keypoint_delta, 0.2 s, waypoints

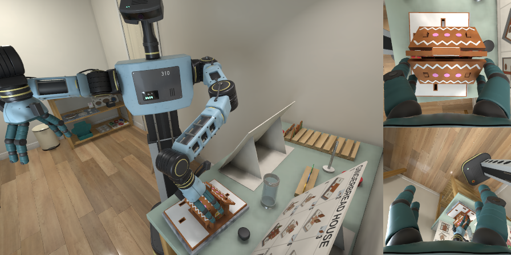R -437 243 440, 0 100 0, 27 0 96, 112, tips 19 -66 131, 19 66 131, -19 66 131, -19 -66 131. L -5 499 435, 31 92 23, 60 0 -80, 112, tips 19 71 128, 19 -72 128, -19 -69 129, -19 69 130. Base. Camera 606, -4 45 89, 100 8 0

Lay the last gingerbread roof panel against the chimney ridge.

R500500500t500500500i500500500 L500500500497500503502500496t500495502i500509504m500505502r500495502 B500500500
